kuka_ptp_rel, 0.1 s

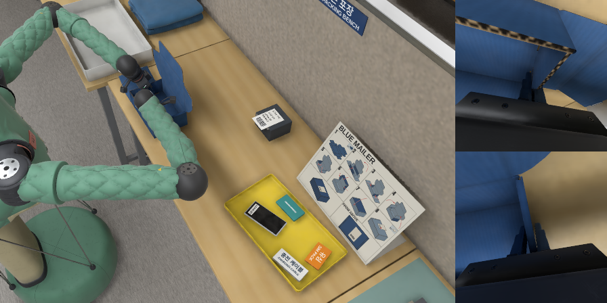R joints 92 34 -103 123 -122 85 -90, 678 -41 25, 44 -9 -89, 4 -99 12, 17. L joints 79 54 -88 128 -123 83 -102, 678 199 29, 40 2 -92, -5 100 0, 2. Torso joints 537. Base. Camera 285 -1200 1421, 30 53 -79, 87 -49 1

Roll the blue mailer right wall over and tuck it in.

R: PTP_REL {A1 0.38, A2 0.24, A3 0.32, A4 0.33, A5 0.35, A6 -0.04, A7 -0.39}
R: GRIP(9.4)
L: PTP_REL {A1 0.02, A2 0.01, A3 0.01, A4 0.07, A5 -0.01, A6 0.04, A7 0.05}
L: GRIP(0.0)
